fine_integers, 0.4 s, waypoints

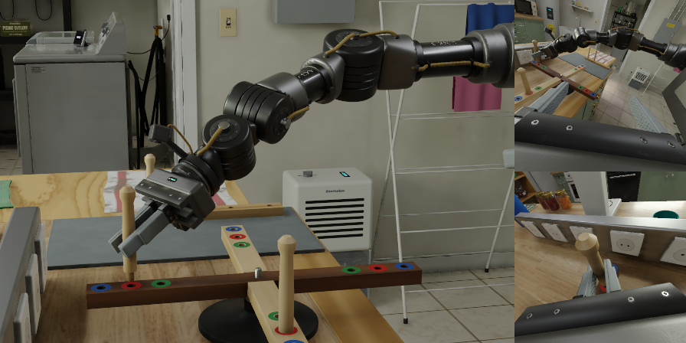R 869 -85 1044, 80 32 -51, 38 -93 0, 15. L 423 188 1199, 23 -94 -24, -97 -25 4, 110. Camera 1012 909 1389, -30 -92 -24, -95 31 0
86892,-8504,104449,-25303,-4976,-14380,1542,42299,18775,119912,16046,-11979,12116,11000

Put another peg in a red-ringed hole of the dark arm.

86929,-8444,103267,-25307,-4976,-14380,47,42274,18775,119921,16048,-11979,12120,11000
